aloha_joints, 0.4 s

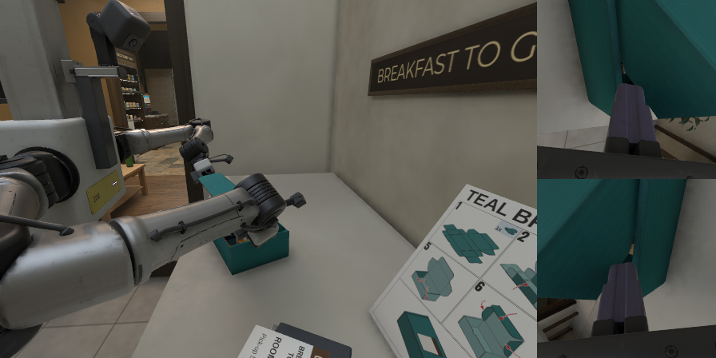R joints 96 66 -99 107 129 -59 2, 486 -257 122, 1 70 -71, 45 -64 -62, 0. L joints 95 41 -98 138 55 -53 117, 400 32 122, 38 -58 -72, -3 -78 62, 0. Torso joints 198. Base. Camera 428 -761 408, 18 94 -30, 98 -20 -2
[1.666, 0.719, -1.712, 2.413, 0.959, -0.920, 2.034, 0.00, 1.672, 1.161, -1.730, 1.874, 2.247, -1.027, 0.035, 0.00, 0.198, 0.000, 0.000, 0.000]

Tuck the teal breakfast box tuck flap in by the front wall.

[1.814, 0.770, -1.789, 2.262, 1.377, -0.744, 1.482, 0.00, 1.777, 1.161, -1.729, 1.886, 2.206, -1.175, -0.068, 0.00, 0.199, 0.000, 0.000, 0.000]
